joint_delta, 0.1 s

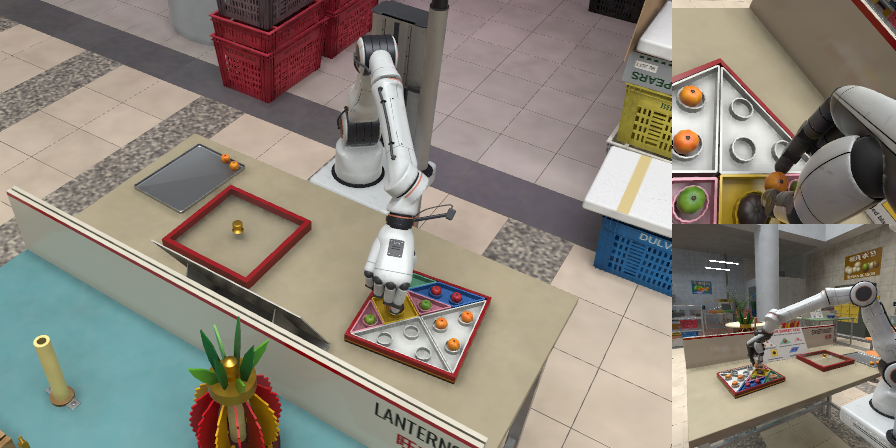R joints -43 20 92 -33 43 23, 579 440 71, -1 -3 -100, 93 38 -2, 11, tips 22 44 177, 22 87 178, 9 64 89, -15 61 80, -31 59 72. Torso joints 342. Base. Camera 1650 963 1348, -63 -41 -66, -56 83 2

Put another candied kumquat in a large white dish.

R496553430571482406489t501511497i501490497m500500500r500500500l501500501 B500500500
